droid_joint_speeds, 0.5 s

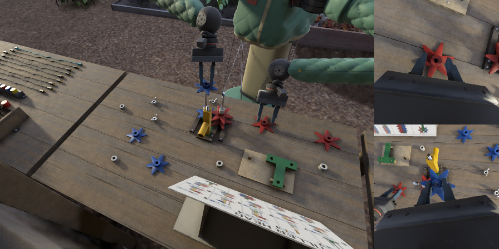R joints 101 22 -97 110 -110 62 -124, 738 163 210, 43 36 -83, 64 -77 0, 27. L joints 85 74 -105 139 39 -82 100, 593 378 30, 50 26 -83, 46 -89 0, 47. Torso joints 593. Camera 1178 544 698, -40 -47 -79, -71 70 -6

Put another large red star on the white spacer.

[0.00, -0.01, -0.01, 0.00, -0.02, 0.01, 0.02, 1.00, -0.01, 0.00, 0.00, 0.00, -0.02, 0.01, 0.01, 0.57, 0.000]
